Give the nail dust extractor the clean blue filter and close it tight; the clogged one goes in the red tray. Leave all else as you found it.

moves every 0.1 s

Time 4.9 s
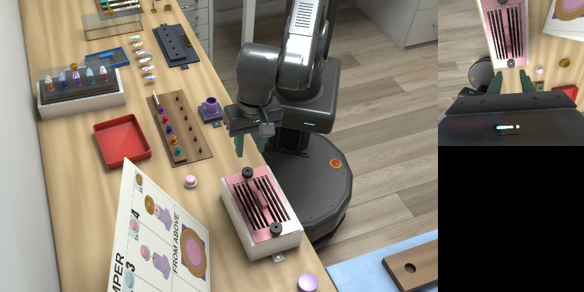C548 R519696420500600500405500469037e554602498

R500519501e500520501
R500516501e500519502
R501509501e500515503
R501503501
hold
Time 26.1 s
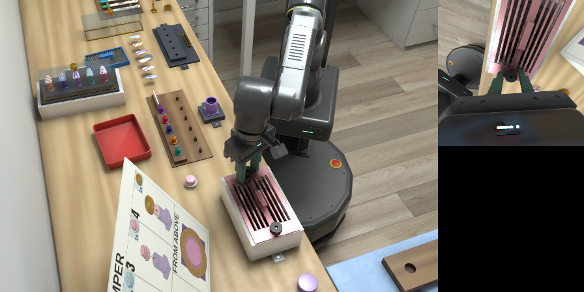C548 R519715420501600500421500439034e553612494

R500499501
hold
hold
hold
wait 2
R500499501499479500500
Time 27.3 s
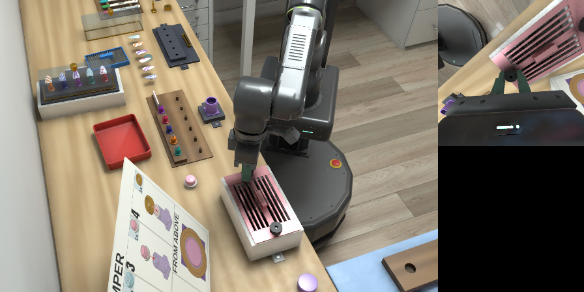C548 R518715420501600500488500401025e553612494

R500499501499450500500
R500499501499450500500
R500499501499450500500
R500499501499450500500
R500499501499451500500
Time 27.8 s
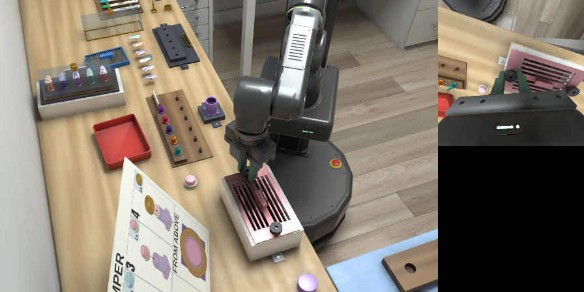C548 R518715420500600500573500432025e553612494

R500499501499451500500
R500499501500450500500
R500499501500450500500
R500499501499450500500
R500499501500450500500
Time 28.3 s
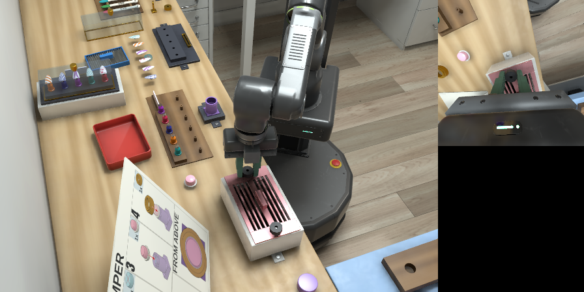C548 R518715420501600500598500518025e553612494

R500499501500451500500
R500499501500454501500
R500498501499471501500
R500496501500490500500
R500496501
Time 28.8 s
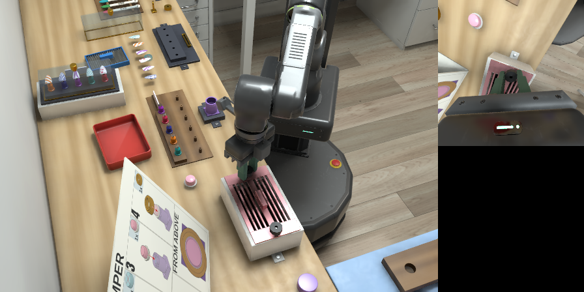C548 R518714420500600500569500572025e553612495

R501496501500500500500
hold
hold
hold
R500493501500503500500
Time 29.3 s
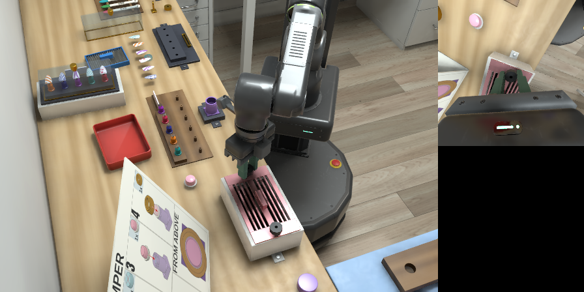C548 R519713421500600500569500572025e553612495

R499487501500507500500
R495486504500513500500
R489490508500519500500
R482494513500526500500
R476497517500532500500
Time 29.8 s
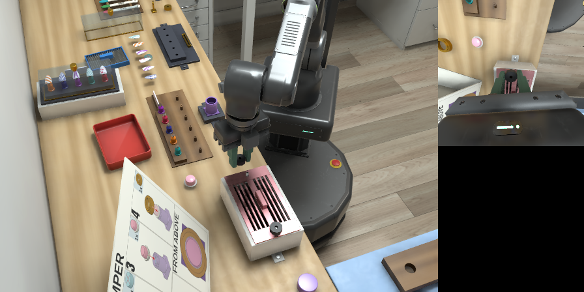C548 R513708424500600500590500543025e552611498

R473499519500535500500
R472500519500535500500
R474504517500535501500
R478509515500536501500
R485519511500536500500
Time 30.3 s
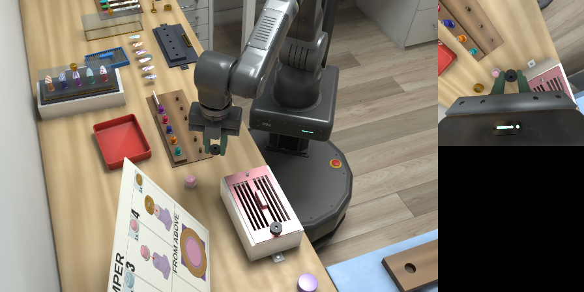C548 R499711433500600500597500477025e548610501

R491528507500535500500
R497535503500534500500
R500537501500532500500
R500531501500523500500
R500523501499513500500
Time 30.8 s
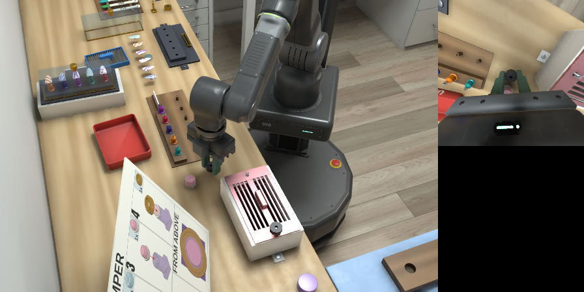C548 R497729434500600500572500431025e543614493

R501516501499506500500
R501510500
R501504500
hold
R500500501
hold
R500500501500500500515
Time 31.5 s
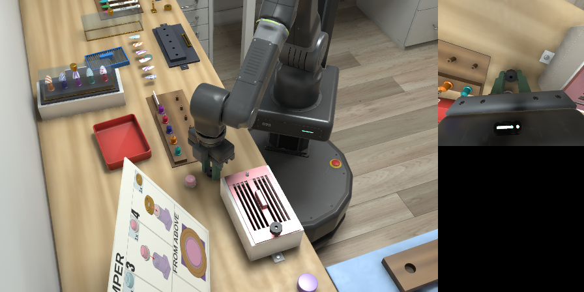C548 R497733434500600499570499429025e542615491

hold
hold
hold
hold
R501499501
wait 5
R501499500
hold
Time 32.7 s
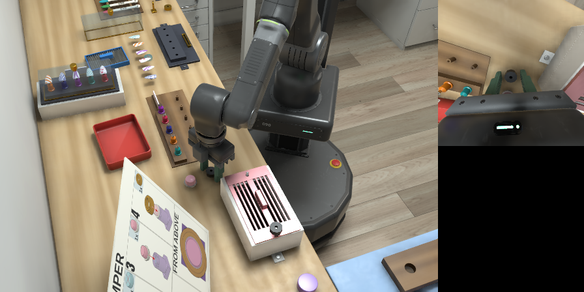C548 R498733434500600500570499429040e542615491

hold
hold
R501489501
R501479501500501501497
R500474501500503501500
R500474500500506500500
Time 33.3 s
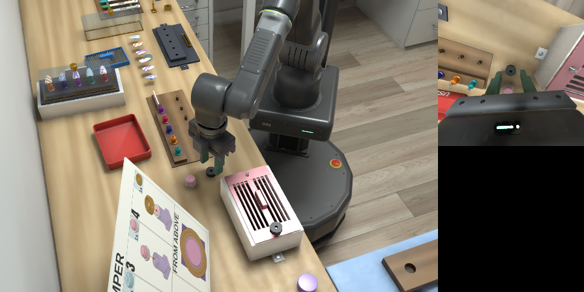C548 R498724434500600500568500426038e544613495

R501470500500511499500
R503465497500515500500
R509466490500518500500
R515472481500518500500
R519482474500516500500
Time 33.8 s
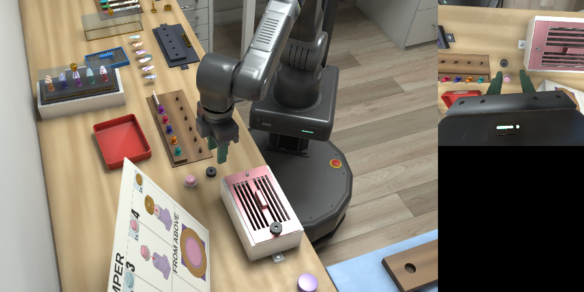C548 R502708428500600500543500410037e548611499

R520491471500513500500
R521496470500511500500
R522498469500510500500
R526499464499512500500
R530499458499514499500
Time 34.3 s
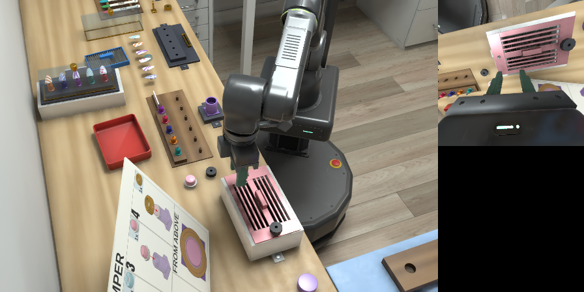C548 R514707409499600500521500402037e551614490

R532499456499515499500
R531499456500515500500
R530499458500515500500
R527499462499514500500
R520499472499510500500
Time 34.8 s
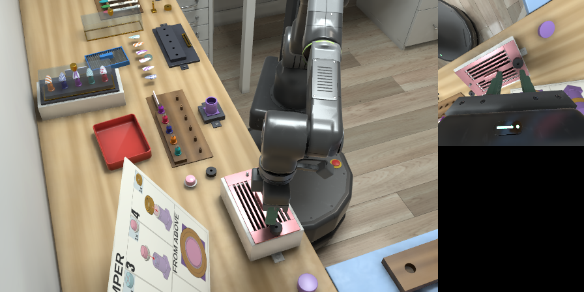C548 R530706386499600500494500400037e556623474

R513499482499506500500
R506499492499503499500
hold
R500499501500500500500
hold
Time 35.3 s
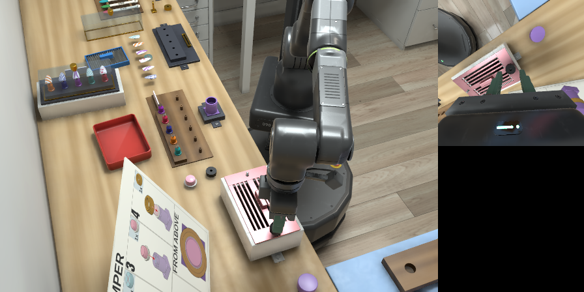C548 R532706383500600500491500400037e557626470

R500500501500501500500
R499504501500503500500
R499510501500506500500
R500516501500509500500
R500518502499511500500
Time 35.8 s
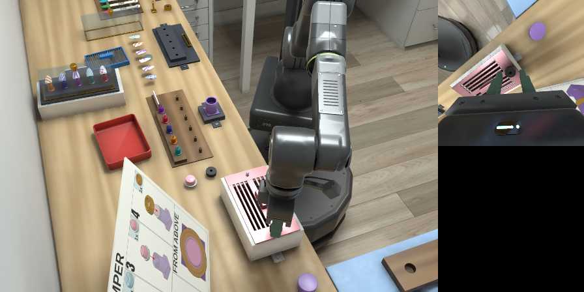C548 R532712383500600500480500402037e557627469

R500515502500510500500
R500509501500507500500
R500505501
hold
R500499501
hold
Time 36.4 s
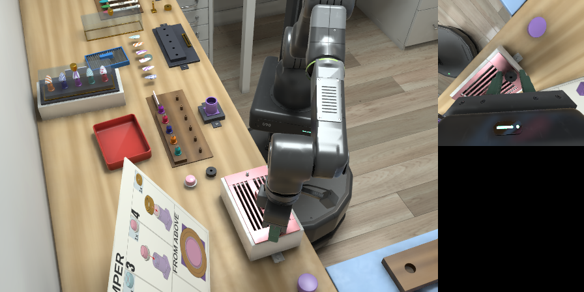C548 R532716383500600500472500404037e557627468

R500499501500500500463
hold
hold
hold
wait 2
R500499500500496500500
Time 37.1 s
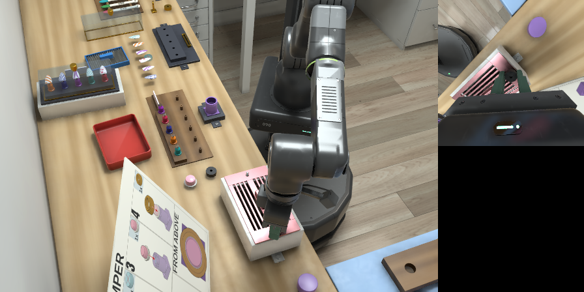C548 R532716383500600500472500404025e557627468

R500499500500479500500
R500499500500460500500
R500499501500450500500
R500499501500448500500
R500499501500448500500
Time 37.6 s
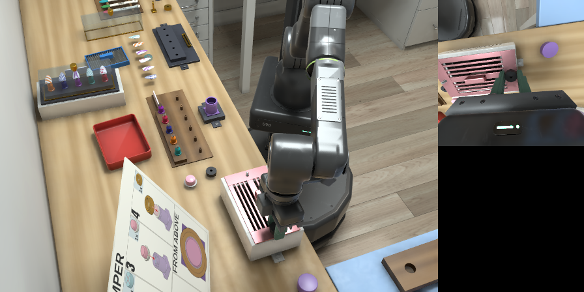C548 R532716383500600500540500408025e557627468

R500499501500449500500
R500499501500449500500
R500499501500449501500
R500499501500448501500
R500499501500448501500
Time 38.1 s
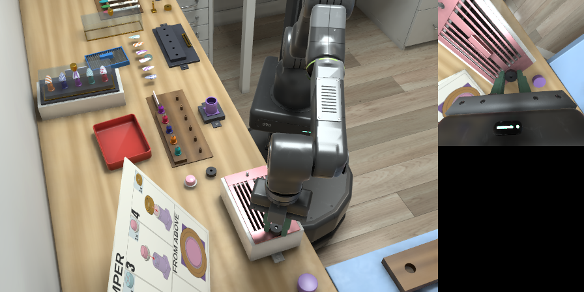C548 R532716383500600500598500480025e557627468

R500499501500449501500
R500499501500449501500
R500499501500449501500
R500499501500449501500
R500499501500448501500
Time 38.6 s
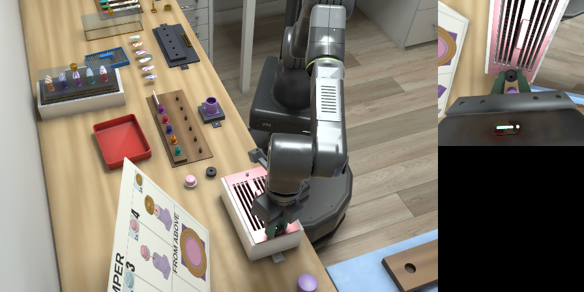C548 R532716383501600500572500569025e557627468

R500499501500448501500
R500499501500449501500
R500499501500449501500
R500499501500449501500
R500499501500448500500
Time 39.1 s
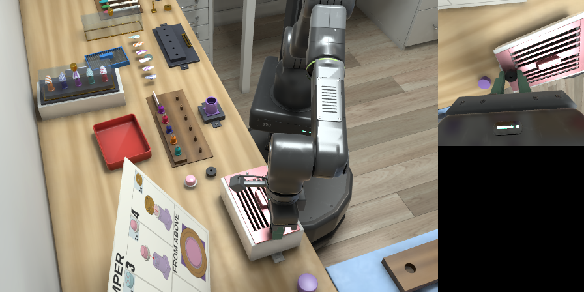C548 R532716383500600500484500599025e557627468

R500499500500448500500
R500499500500449500500
R500499500500449501500
R500499500500452501510
R500499500500468501508
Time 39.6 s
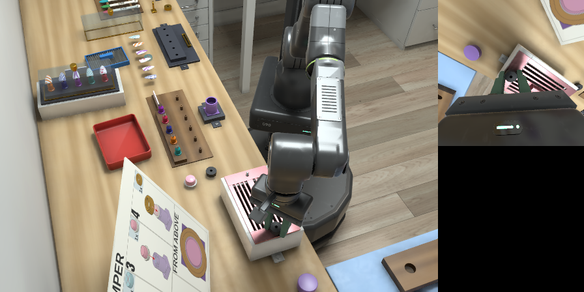C548 R532716383500600500411500545025e557627468

R500499500500486500500
R500499501500495500500
R499499501500500501500
R500499501500520501500
R500499501500542500500
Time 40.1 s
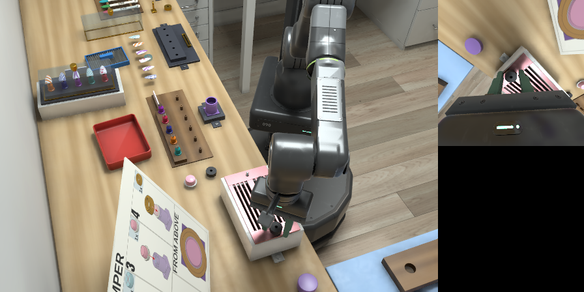C548 R532715383500600500410500543033e557627468

R500499501500552500500
R500499501499554500500
R500500501499554500500
R500499501500554500500
R500499501500554500500
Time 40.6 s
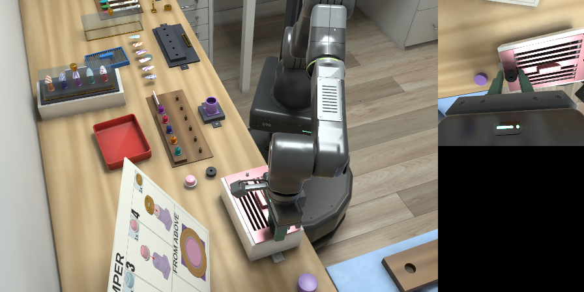C548 R532715383500600500488500599033e557627468

R500499501500554500500
R500499501499554500500
R500499501499554500500
R500499501500554499500
R500499501500554499500
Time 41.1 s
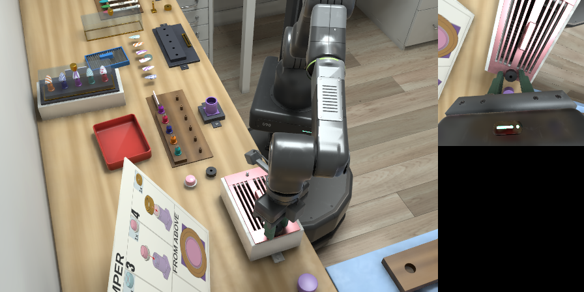C548 R532715383500600500578500563033e557627468

R500500501500554500500
R500500501500554500500
R500499501499554500500
R500499501499554500500
R500499501500553500500
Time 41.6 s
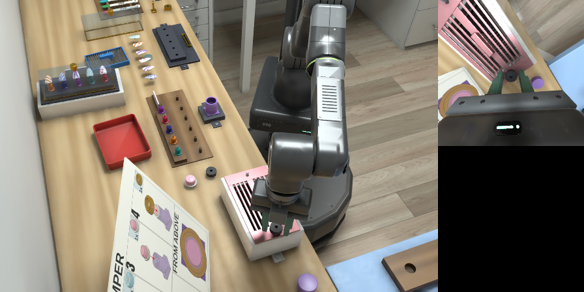C548 R532715383500600500594500467033e557627468

R500499500500553500500
R500499501500554500500
R500499501499554500500
R500500501499554500500
R500499501499554500500
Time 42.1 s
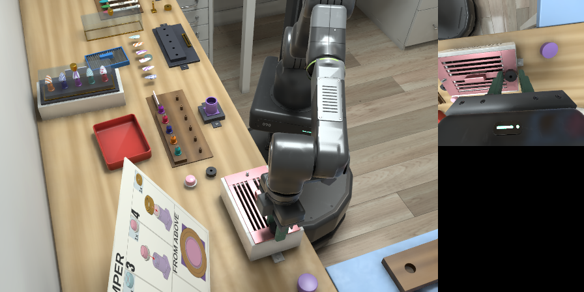C548 R532715383499600500523500403033e557627468

R500499501500554499500
R500499501500554499500
R500500501500554500500
R500499501499550500478
R500499501499530500500
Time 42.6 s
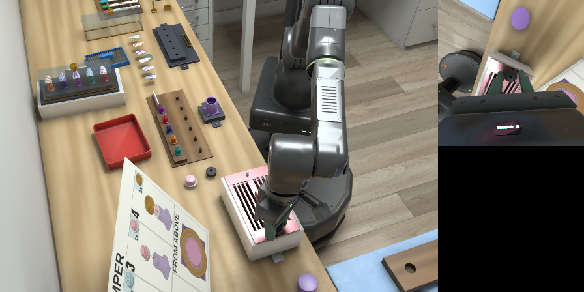C548 R532715383500600500431500428033e557627468

R500499501500508500500
hold
hold
hold
hold
R500499500500478500500
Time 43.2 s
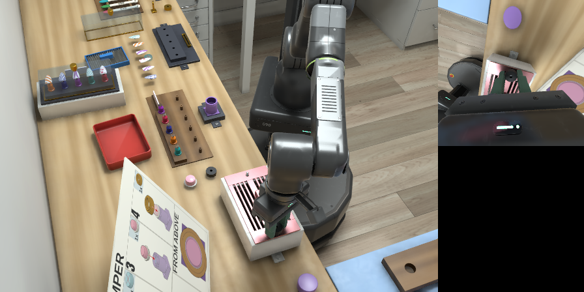C548 R532715383500600500426500433025e557627468

R500499500500456500500
R500499500500447500500
R500499500500446500500
R500499501500446501500
R500499501500446501500
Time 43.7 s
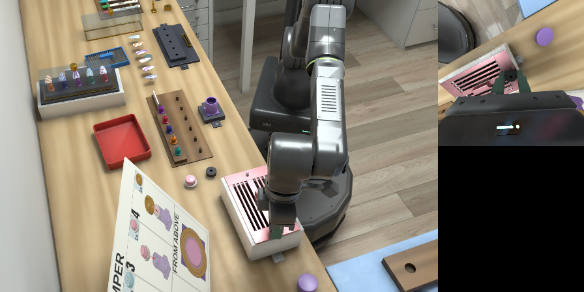C548 R532715383500600500508500400025e557627468

R500499501500447500500
R500499501500447500500
R500499501500447501500
R500499501500447501500
R500499501501447501500
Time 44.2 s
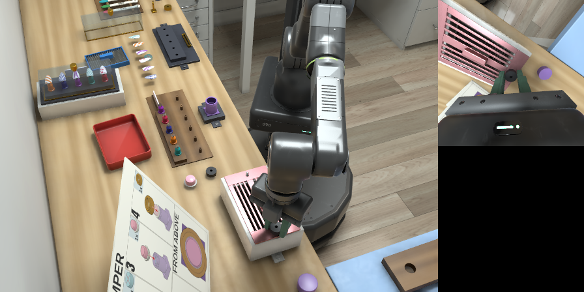C548 R532715383500600499588500453025e557627468

R500499501501447501500
R500499501500447501500
R500499501500447501500
R500499501500447501500
R500499501500447501500
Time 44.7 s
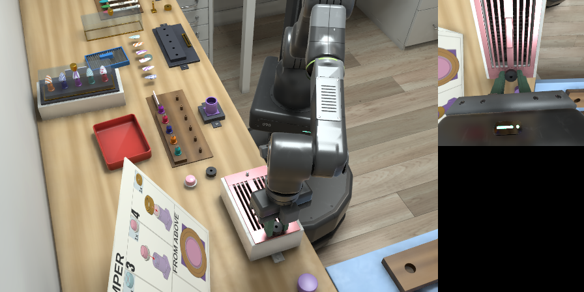C548 R532715383501600500588500548025e557627468

R500499501500447501500
R500499501500447501500
R500499501500447501500
R499499501500447501500
R499499501500447501500
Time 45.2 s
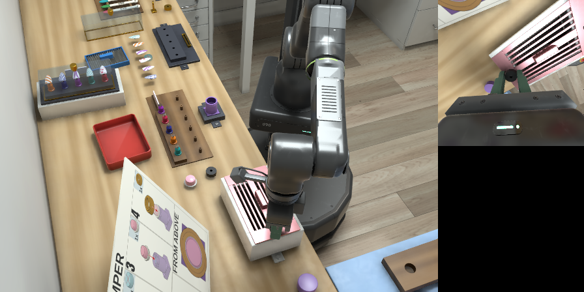C548 R532715383500600500507500600025e557627468

R500499501500447501500
R500499500500447500500
R500499500500447500500
R500499500500447500500
R500499500500450500510
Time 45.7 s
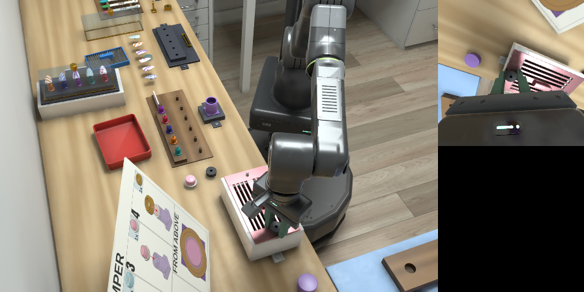C548 R532715383500600500420500561025e557627468

R500499500500467500508
R500499500500486500500
R500499500500495500500
R500499501500500500500
R500499502500520500500
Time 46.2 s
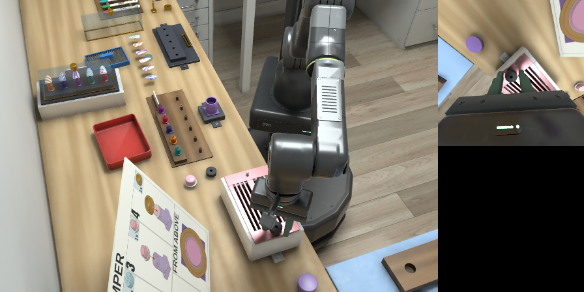C548 R532715383500600500406500533033e557628468

R500499501499542500500
R500500501499552500500
R500499501500554500500
R500499501500554500500
R500499501500554500500
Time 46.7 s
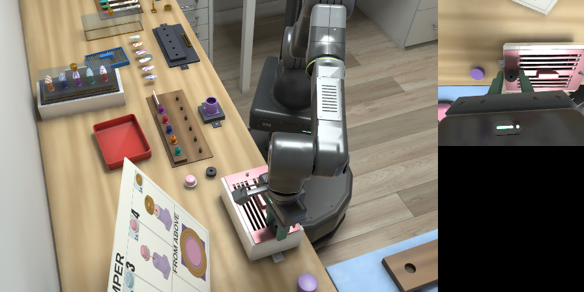C548 R532715383500600500468500595033e557627468

R500499501500554500500
R500499501500554500500
R500500501500554500500
R500499501500554500500
R500499501499554500500
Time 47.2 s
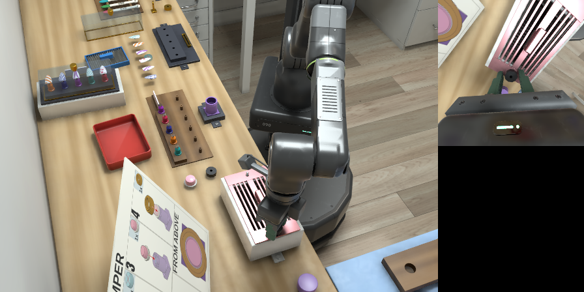C548 R532715383500600500564500577033e557627468

R500499501499554500500
R500499501500554500500
R500499500500554500500
R500500501500553500500
R500500501499553500500
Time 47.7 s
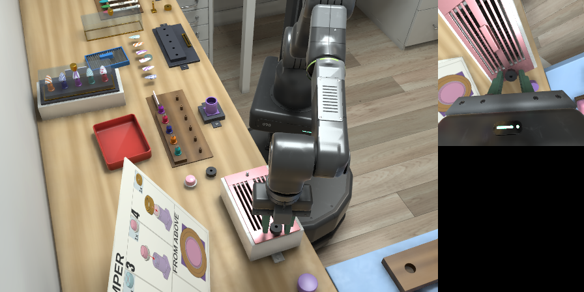C548 R532715383499600500599501487033e557627468

R500499501499554500500
R500499501499554499500
R500499501500554499500
R500499501500554500500
R500499501500554500500
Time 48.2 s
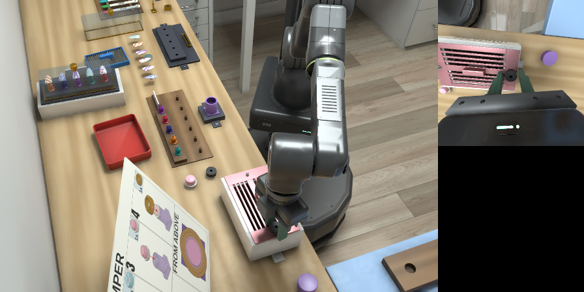C548 R532715383500600500542500409033e557627468

R500499501499554500500
R500499501499554500500
R500499501500554500500
R500499501500554500500
R500500501499550500478
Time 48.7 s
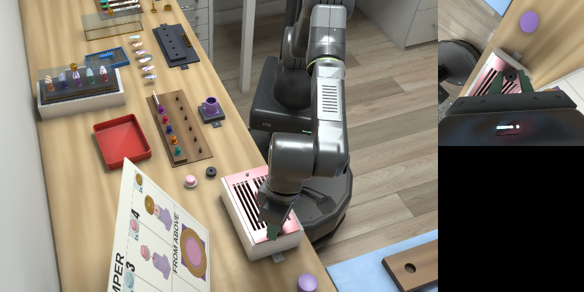C548 R532715383500600500445500417033e557627468

R500500501499529500500
hold
R500499500500500500500
hold
hold
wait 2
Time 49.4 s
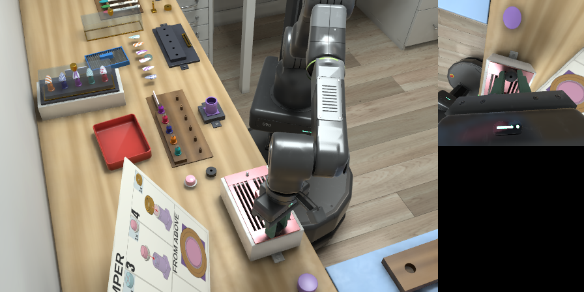C548 R532715383500600500425500433025e557627468

R500499501500477500500
R500499501500455500500
R500499501500447500500
R500499501500447500500
R500499501500447500500
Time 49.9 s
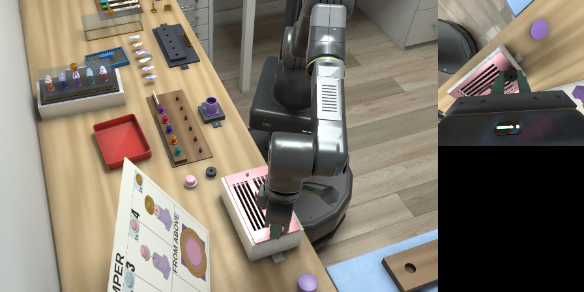C548 R532715383500600500489500401025e557627468

R500499501500447500500
R500499501500447501500
R500499501500447501500
R500499501501447501500
R500499501501447501500
